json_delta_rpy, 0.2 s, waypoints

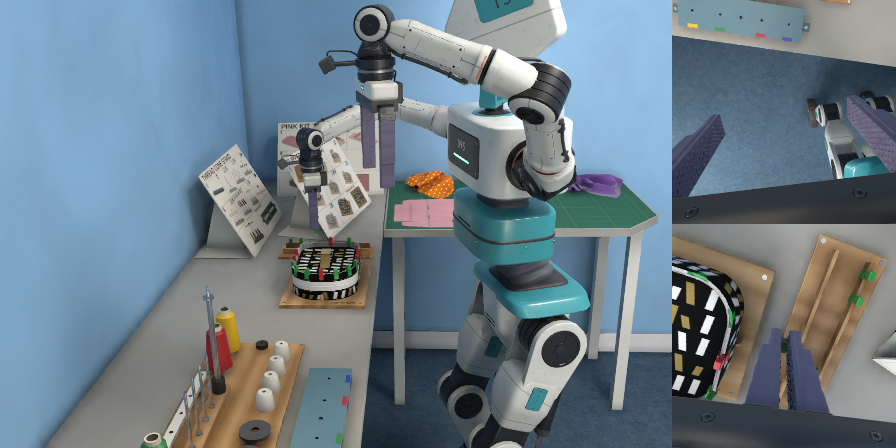R 460 -381 116, 0 -1 -100, -10 -99 1, 7. L 431 329 463, 0 0 -100, 0 -100 0, 128. Base. Camera 705 1496 790, -15 -93 -34, -98 18 -4

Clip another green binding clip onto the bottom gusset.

{"right": {"position": {"x": 19.6, "y": 57.7, "z": 13.2}, "rotation": {"roll": 0.5, "pitch": 0.1, "yaw": 6.7}, "grip": 0.00}, "left": {"position": {"x": -0.3, "y": -0.5, "z": 0.6}}, "base": {"forward": -0.2, "left": 0.0, "turn_left": 0.0}}
